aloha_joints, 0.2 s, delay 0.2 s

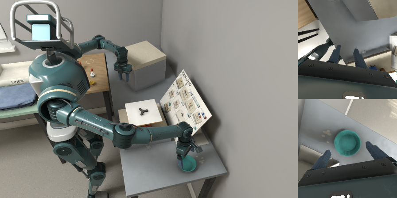R joints 84 39 -105 51 -93 67 -115, 613 -405 75, 13 -15 -98, -77 -64 0, 110. L joints 69 53 -68 124 81 -101 -58, 371 201 181, 1 1 -100, 81 -58 0, 41. Torso joints 476. Base. Camera 289 -915 1038, 16 71 -69, 97 -22 0
[1.199, 0.926, -1.187, 2.168, 1.422, -1.766, -1.007, 0.37, 1.459, 0.684, -1.828, 0.892, -1.621, 1.168, -2.004, 1.00, 0.476, 0.000, 0.000, 0.000]

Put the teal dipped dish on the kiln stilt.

[1.199, 0.926, -1.187, 2.167, 1.422, -1.766, -1.008, 0.37, 1.425, 0.653, -1.823, 0.815, -1.616, 1.136, -2.046, 1.00, 0.476, 0.000, 0.000, 0.000]
